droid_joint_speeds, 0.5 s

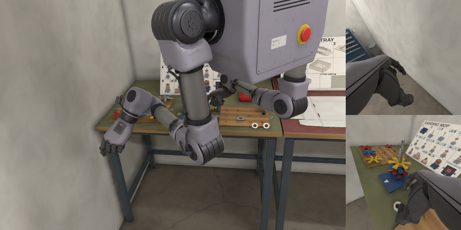R joints -6 -5 103 11 -59 13, 455 -183 843, 3 41 -91, 99 -16 -4, 21, tips 15 22 108, 23 71 109, 5 43 74, -11 40 66, -27 37 59. L joints -7 -7 107 -46 -95 115, 362 360 910, 33 11 -94, 41 -91 4, 36, tips 15 -12 125, 24 -82 126, 5 -43 74, -11 -40 66, -27 -38 59. Torso joints 553. Base. Camera -515 569 1494, 77 -42 -47, -52 -85 -10

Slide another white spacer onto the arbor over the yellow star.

[0.02, -0.01, -0.33, 0.05, 0.29, -0.10, 0.78, 0.000, 0.000, 0.000, 0.000, 0.000, 0.000, 0.000, 0.000, 0.000, 0.000, 0.000, 0.000, 0.000, 0.000, 0.000, 0.00, 0.00, 0.00, 0.00, 0.00, 0.00, 0.62, 0.000, 0.000, 0.000, 0.000, 0.000, 0.000, 0.000, 0.000, 0.000, 0.000, 0.000, 0.000, 0.000, 0.000, 0.000, 0.000, 0.000, 0.001, 0.001]
